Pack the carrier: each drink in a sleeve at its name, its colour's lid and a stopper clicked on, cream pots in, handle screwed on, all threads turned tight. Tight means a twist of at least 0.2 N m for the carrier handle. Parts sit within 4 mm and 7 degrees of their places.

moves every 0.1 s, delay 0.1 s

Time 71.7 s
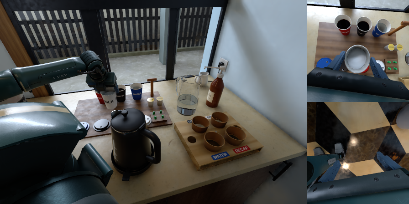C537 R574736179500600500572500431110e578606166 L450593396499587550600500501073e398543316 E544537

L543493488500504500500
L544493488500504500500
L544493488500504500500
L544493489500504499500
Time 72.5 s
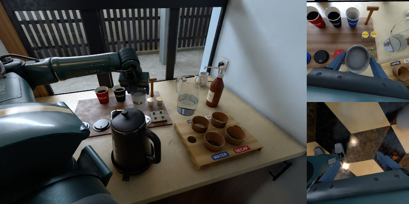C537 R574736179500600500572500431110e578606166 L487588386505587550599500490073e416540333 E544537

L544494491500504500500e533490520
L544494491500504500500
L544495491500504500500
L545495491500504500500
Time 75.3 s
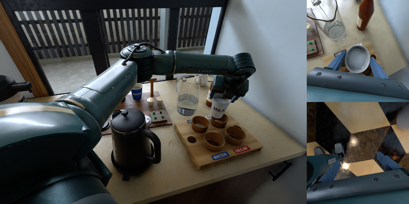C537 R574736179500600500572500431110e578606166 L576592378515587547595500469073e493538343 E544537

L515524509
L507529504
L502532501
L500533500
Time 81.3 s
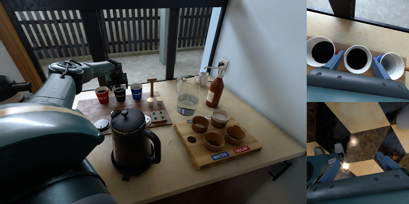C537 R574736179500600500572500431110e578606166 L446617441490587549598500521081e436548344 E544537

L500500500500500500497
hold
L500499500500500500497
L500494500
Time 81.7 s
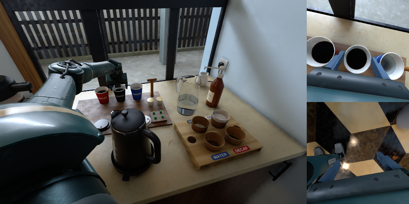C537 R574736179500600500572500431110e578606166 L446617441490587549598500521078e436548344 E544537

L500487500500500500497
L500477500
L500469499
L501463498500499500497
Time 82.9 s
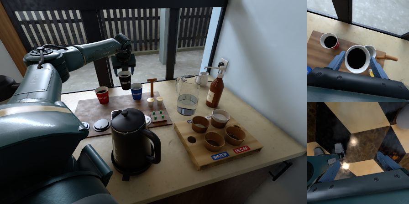C537 R574736179500600500572500431110e578606166 L465586428484586548595500532074e429538341 E544537

L537493475500496499500
L536495474499496500500e511494504
L536495475499496500500
L537495475500496500500
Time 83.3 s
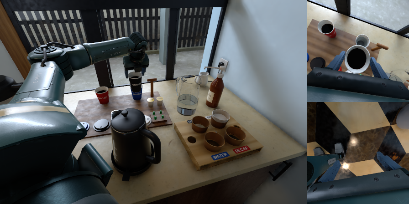C537 R574736179500600500572500431110e578606166 L478584419482587546593500537074e433536343 E544537

L537496475500495500500
L536496475500495500500
L537496475500496500500
L537496474500496500500
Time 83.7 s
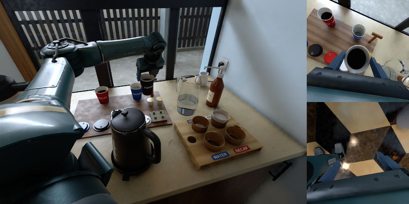C537 R574736179500600500572500431110e578606166 L494582408478587545590500543074e442535346 E544537

L537496474499496500500
L536496475499495500500e528493504
L536496475500495500500
L537495475500496500500
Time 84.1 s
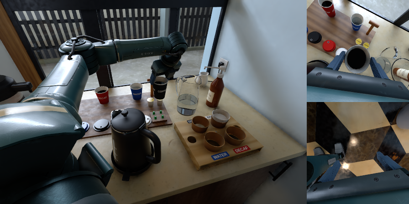C537 R574736179500600500572500431110e578606166 L510581398475587543587500549074e454533348 E544537

L537496474500496500500
L537496474500495500500
L537496474500495500500
L536496475500496500500
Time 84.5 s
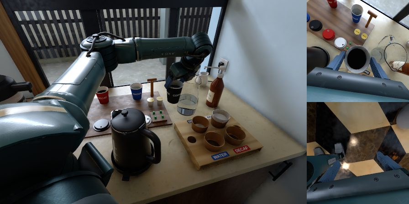C537 R574736179500600500572500431110e578606166 L525579387472587542583500555074e469532348 E544537

L536496475500496500500
L537496474500496500500e539491491
L537497474500496500500e539487488
L537498474500496500500e540484484
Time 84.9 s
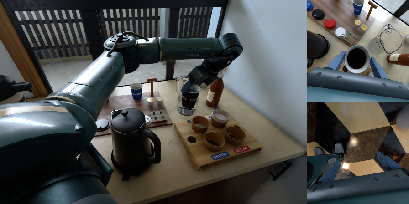C537 R574736179500600500572500431110e578606166 L541578376470587540580500560074e485529344 E544537

L537501474500496500500e540490482
L536504476500496500500
L534509477500496500500
L528515481
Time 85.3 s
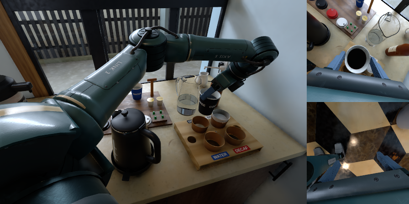C537 R574736179500600500572500431110e578606166 L556579366467587538576501565074e502528337 E544537

L521519485
L511517492
L504513497500499500500
L501507500
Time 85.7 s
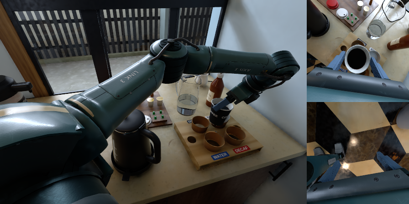C537 R574736179500600500572500431110e578606166 L564586360466586538575500566074e508532333 E544537

hold
hold
hold
hold
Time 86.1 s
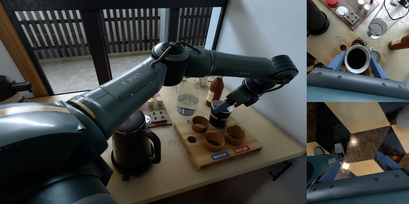C537 R574736179500600500572500431110e578606166 L564588360466586537574500567074e508532333 E544537

L496500504
L491502510
L485505517
L481508522500500499500
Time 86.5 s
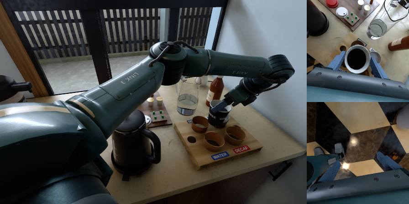C537 R574736179500600500572500431110e578606166 L562588363466587537575500567074e505533335 E544537

L480512523
L482517520
L489524512
L495529506
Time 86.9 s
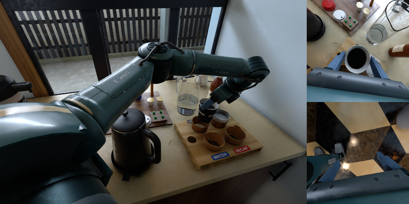C537 R574736179500600500572500431110e578606166 L554596372467587537575500567074e498536340 E544537

L499532502
L500533500
L500530500
L500527500
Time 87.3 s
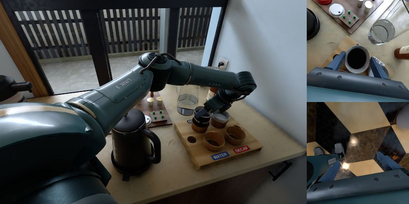C537 R574736179500600500572500431110e578606166 L553608373467587537575500567074e500543339 E544537

L500521499
L500515499
L501508500
L500506500500500500516
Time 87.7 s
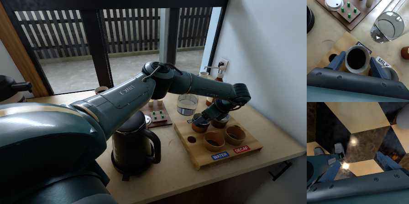C537 R574736179500600500572500431110e578606166 L553617373467587537574500567074e501547338 E544537

L500504500
hold
hold
L500500500
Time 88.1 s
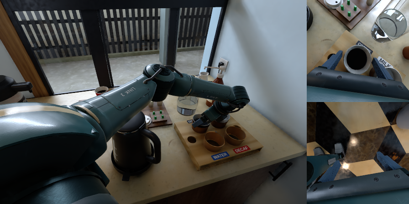C537 R574736179500600500572500431110e578606166 L553618373467587537574500567090e501548338 E544537

hold
hold
hold
hold
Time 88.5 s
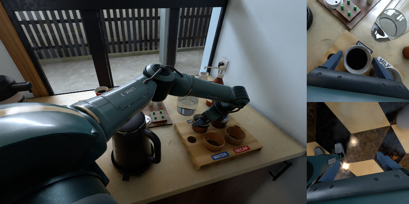C537 R574736179500600500572500431110e578606166 L553618373467587537575500567090e501548338 E544537

L500492500
L499484500
L495477502
L488475505500501500503
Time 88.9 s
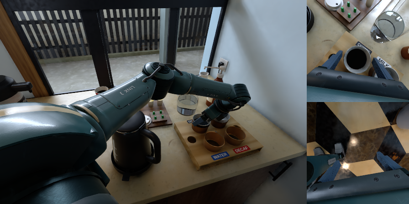C537 R574736179500600500572500431110e578606166 L553614373467587537575500567090e499545339 E544537

L474477513
L461483519500502500500
L452490523500504500500
L449494524500506500500
